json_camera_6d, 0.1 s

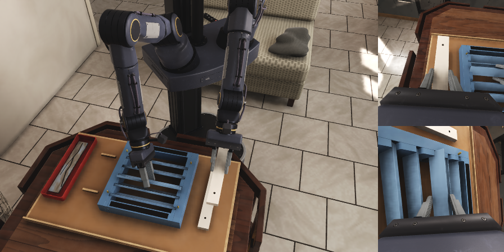R -140 191 1096, 19 96 21, -22 25 -94, 44. L 99 139 1020, -14 98 12, -97 -16 17, 35. Base. Camera 1749, -2 -67 -74
{"right": {"position": [-0.140, 0.191, 1.096], "rotation": [0.957, -0.137, -0.256, -0.216, 0.252, -0.943], "gripper": 0.044}, "left": {"position": [0.099, 0.139, 1.020], "rotation": [-0.189, 0.096, -0.977, -0.971, -0.163, 0.172], "gripper": 0.035}, "base": [0.000, 0.000, 0.000]}

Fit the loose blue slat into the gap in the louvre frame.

{"right": {"position": [-0.141, 0.192, 1.100], "rotation": [0.950, -0.118, -0.288, -0.226, 0.377, -0.898], "gripper": 0.044}, "left": {"position": [0.099, 0.139, 1.019], "rotation": [-0.189, 0.096, -0.977, -0.971, -0.163, 0.172], "gripper": 0.025}, "base": [0.000, 0.000, 0.000]}
